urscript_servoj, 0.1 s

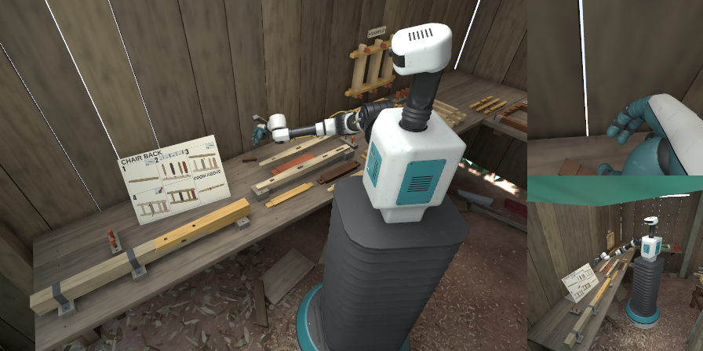R joints -6 56 83 15 -52 107, 432 -655 114, 49 5 -87, 8 -100 -1, 31, tips 16 27 123, 23 73 124, 6 72 124, -10 40 65, -21 39 59. Torso joints 408. Base. Camera 374 666 1019, 2 -76 -65, -100 3 -6
servoj([-0.1021, 0.9699, 1.4474, 0.2705, -0.9084, 1.8721])
rq_move(173)
set_thumb([0.016, 0.027, 0.123])
set_index([0.023, 0.073, 0.124])
set_middle([0.006, 0.072, 0.124])
set_ring([-0.010, 0.040, 0.065])
set_little([-0.021, 0.039, 0.059])
set_torso([0.408])
set_base([0.000, 0.000, 0.0000])

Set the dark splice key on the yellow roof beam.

servoj([-0.1012, 0.9685, 1.4480, 0.2675, -0.9105, 1.8724])
rq_move(160)
set_thumb([0.015, 0.020, 0.124])
set_index([0.024, 0.074, 0.125])
set_middle([0.006, 0.074, 0.126])
set_little([-0.021, 0.039, 0.060])
set_base([0.000, 0.000, -0.0002])
